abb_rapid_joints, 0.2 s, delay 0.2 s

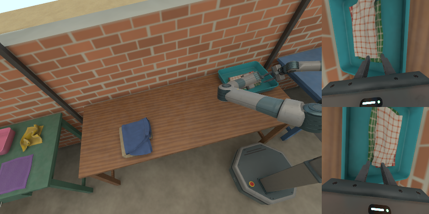R joints 59 36 -82 104 -139 67 -17, 663 -128 79, 44 16 -88, 90 -4 44, 42. L joints 68 33 -95 104 -139 66 -3, 657 104 80, 45 -12 -88, -89 -10 -44, 42. Torso joints 799. Base. Camera -110 916 1198, 56 -4 -83, -23 -97 -11
T_ROB_R: MoveAbsJ [59.4,36.0,-82.3,103.5,-138.6,67.2,-17.3], vmax, fine, tool0;
T_ROB_R: g_MoveTo 41.8;
T_ROB_L: MoveAbsJ [67.7,32.8,-94.7,104.2,-139.2,65.9,-3.4], vmax, fine, tool0;
T_ROB_L: g_MoveTo 41.6;
Set_torso [798.9];
Set_base [0.0,0.0,0.0];

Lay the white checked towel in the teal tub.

T_ROB_R: MoveAbsJ [64.8,37.2,-80.2,108.4,-127.2,75.3,-18.2], vmax, fine, tool0;
T_ROB_R: g_MoveTo 45.8;
T_ROB_L: MoveAbsJ [73.4,34.5,-92.4,108.8,-126.0,71.1,-7.3], vmax, fine, tool0;
T_ROB_L: g_MoveTo 45.6;
Set_base [0.0,0.2,0.0];
